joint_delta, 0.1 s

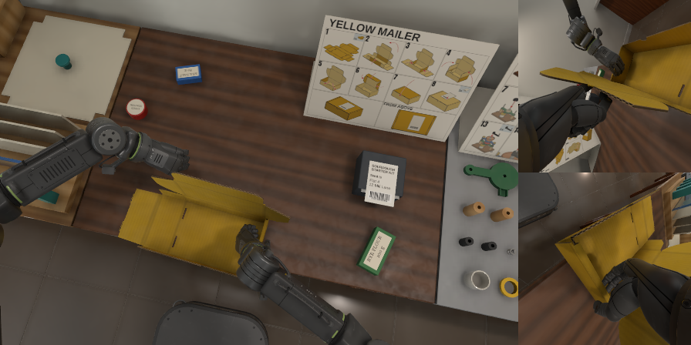R joints 35 39 -64 116 30 -74 -31, 450 -121 840, 43 -44 -79, 12 89 -43, 25, tips 11 22 103, 16 62 105, 3 57 104, -10 58 102, -23 59 92. L joints 78 39 -90 78 124 -52 -99, 580 98 958, 37 -22 -90, 39 92 -7, 0, tips 36 -67 75, 23 -123 79, 4 -30 60, -8 -28 54, -17 -29 51. Torso joints 762. Base. Camera 342 -141 1830, 28 6 -96, 20 -98 0

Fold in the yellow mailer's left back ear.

R511518537508581517568516t501491502i501505501m500509501r500510500l500509500 L514544485491496472542500t500500500i501501501m500500500r500500501l501500500 B500500500
